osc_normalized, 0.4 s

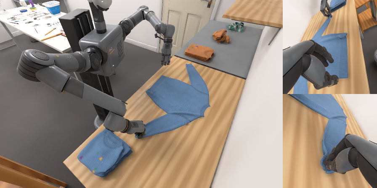R 406 -402 26, -1 1 -100, 80 60 -1, 0, tips 14 43 123, 23 45 123, 6 54 126, -13 48 121. L 425 160 132, 0 0 -100, -20 98 0, 34, tips 17 -22 123, 26 -72 124, 6 -72 124, -15 -72 121. Camera 561 -737 733, -23 64 -73, 95 31 -3

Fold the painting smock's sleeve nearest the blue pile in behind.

[0.020, -0.082, -0.009, 0.002, -0.002, 0.048, 1.00, 0.000, 0.000, 0.000, 0.000, 0.000, 0.000, 0.000, 0.000, 0.000, 0.000, 0.000, 0.000, 0.000, 0.000, 0.000, 0.000, 0.000, 0.000, 0.30, 0.000, 0.000, 0.000, 0.000, 0.000, 0.000, 0.000, 0.000, 0.000, 0.000, 0.000, 0.000]
